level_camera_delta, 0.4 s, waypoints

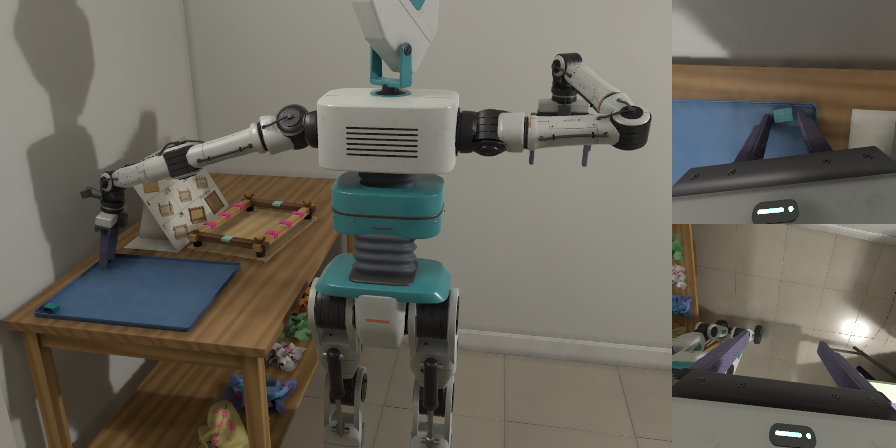R 597 546 1775, 0 100 0, 97 0 -22, 128. L -715 841 1837, -24 97 2, 6 -1 100, 50. Base. Camera 1623, -1 38 93, 100 3 0

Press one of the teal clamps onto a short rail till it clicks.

R500500500 L500499500500500500450 B500500500
